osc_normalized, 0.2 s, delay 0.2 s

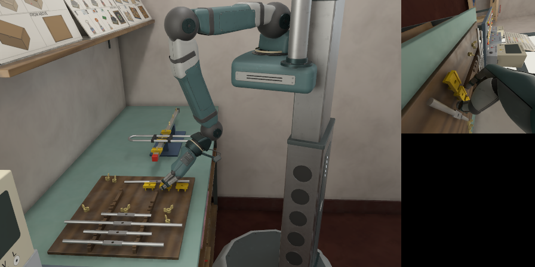R 306 338 35, 66 10 -74, -14 99 1, 22, tips 15 21 124, 15 73 125, 6 44 75. Base. Camera -258 1147 623, 43 -82 -39, -89 -46 -3

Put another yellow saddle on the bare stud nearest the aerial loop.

[-0.002, -0.002, -0.002, 0.000, 0.000, 0.000, 0.54, 0.000, 0.000, 0.000, 0.000, 0.000, 0.000, 0.000, 0.000, 0.000, 0.000, 0.000, 0.000]
